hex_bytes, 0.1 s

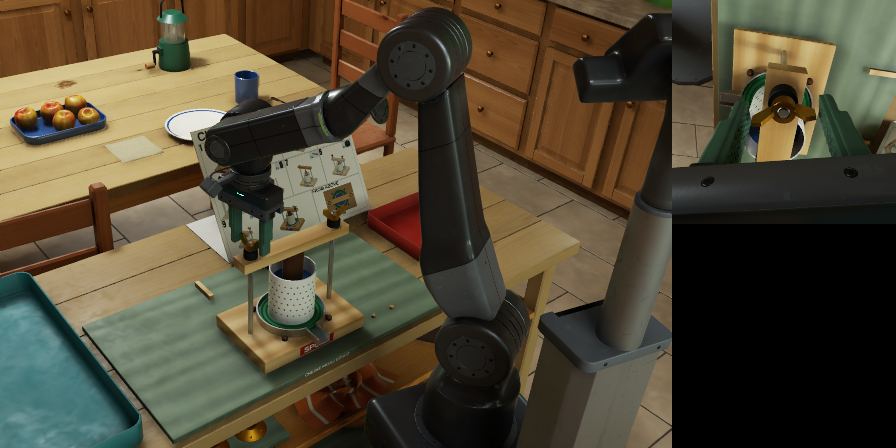R -106 788 1167, 0 100 0, -80 0 61, 56. Base. Camera 1044, 3 54 84, 100 -6 0

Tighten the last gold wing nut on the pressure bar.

8017FF7FC80480051E7E9800800800
